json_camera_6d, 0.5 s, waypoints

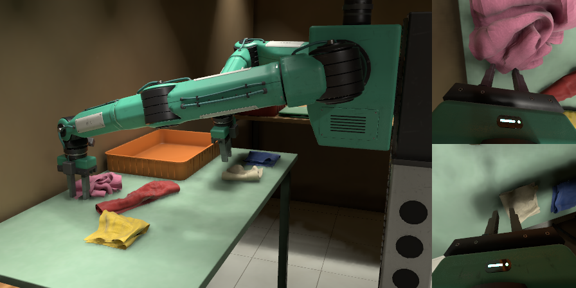R 35 38 1390, 10 87 47, 36 -48 80, 24. L -418 154 1288, -1 97 26, 93 10 -35, 39. Base. Camera 489, -1 -97 -26
{"right": {"position": [0.035, 0.038, 1.390], "rotation": [-0.928, -0.089, 0.363, 0.359, -0.478, 0.802], "gripper": 0.024}, "left": {"position": [-0.418, 0.154, 1.288], "rotation": [0.368, -0.236, 0.899, 0.930, 0.101, -0.354], "gripper": 0.039}, "base": [0.000, 0.000, 0.000]}

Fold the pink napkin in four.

{"right": {"position": [0.035, 0.038, 1.390], "rotation": [-0.928, -0.088, 0.363, 0.359, -0.478, 0.802], "gripper": 0.024}, "left": {"position": [-0.418, 0.157, 1.290], "rotation": [0.369, -0.242, 0.898, 0.930, 0.106, -0.353], "gripper": 0.036}, "base": [0.000, 0.000, 0.000]}
